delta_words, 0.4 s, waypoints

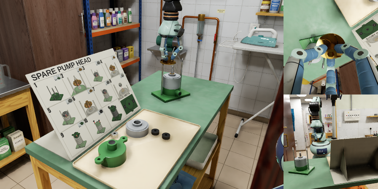R 115 251 935, -1 100 0, -99 0 17, 16, tips 0 -16 147, 15 8 147, -13 8 146. Base. Camera 1296, 0 42 91, 100 -1 0

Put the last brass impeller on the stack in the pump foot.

R right 27 away 96 cw 4 close 15t500509496i487494494m509492495 B500500500
